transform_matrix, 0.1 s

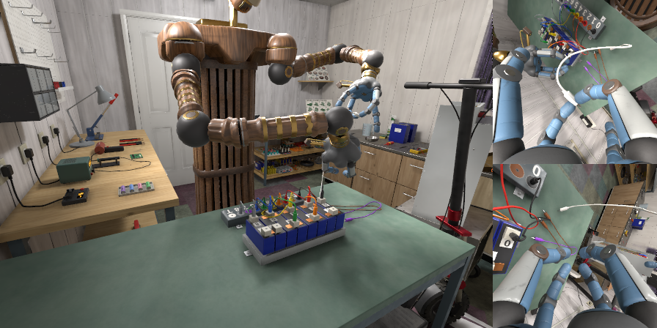R 588 206 223, -37 60 -71, 34 80 50, 30, tips 0 -25 179, 25 0 179, 0 25 179, -24 0 179. L 501 363 390, 31 -50 -81, -94 0 -35, 6, tips 0 13 162, 115 0 177, -1 -13 161, -117 0 177. Base. Camera 1189 -501 529, -84 42 -33, 45 90 1
right matrix: -0.864 0.336 -0.375 0.588 0.050 0.799 0.600 0.206 0.501 0.499 -0.707 0.223; gripper: 0.030; thumb: 0.000 -0.025 0.179; index: 0.025 0.000 0.179; middle: 0.000 0.025 0.179; ring: -0.024 0.000 0.179
left matrix: -0.179 -0.935 0.306 0.501 -0.868 0.004 -0.497 0.363 0.463 -0.354 -0.812 0.390; gripper: 0.006; thumb: 0.000 0.013 0.162; index: 0.115 0.000 0.177; middle: -0.001 -0.013 0.161; ring: -0.117 0.000 0.177
base: 0.000 0.000 0.000

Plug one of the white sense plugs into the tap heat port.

right matrix: -0.864 0.335 -0.374 0.588 0.050 0.799 0.600 0.207 0.500 0.500 -0.707 0.223; middle: 0.000 0.024 0.180
left matrix: -0.004 -0.947 0.320 0.501 -0.831 -0.174 -0.528 0.363 0.556 -0.268 -0.787 0.417; gripper: 0.000; thumb: 0.000 0.004 0.155; middle: 0.000 0.001 0.151
